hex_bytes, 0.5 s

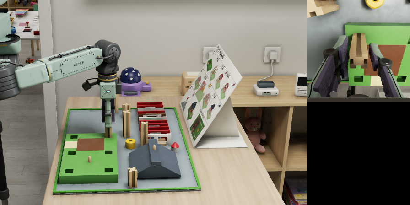R -144 716 1625, 0 100 0, 8 0 -100, 34. Base. Camera 815, 1 37 93, 100 -2 0

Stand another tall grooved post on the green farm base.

8007FF72B800800800AE1800800800
